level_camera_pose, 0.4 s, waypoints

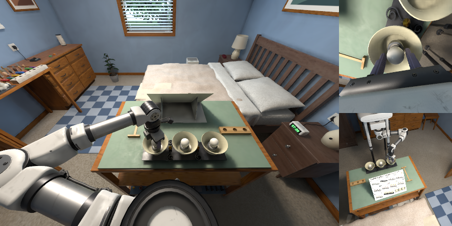R -73 526 313, 0 100 0, 60 0 -80, 53. Base. Head 0 45. Camera 657, 0 71 71, 100 0 0
R482632328500600500560500420053 B500500500 E500500

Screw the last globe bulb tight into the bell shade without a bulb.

R482632328500600500600500500053
